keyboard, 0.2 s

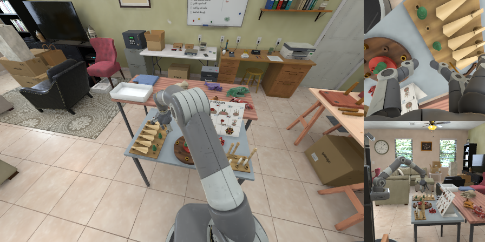R -122 706 636, -3 100 4, -69 -5 72, 27, tips 0 -26 176, 30 124 157, 0 24 178, -30 120 161. Base. Head 1 44. Camera 863, 0 70 71, 100 0 0

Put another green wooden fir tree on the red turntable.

> a34 f14 w17 ring 0 3 -2
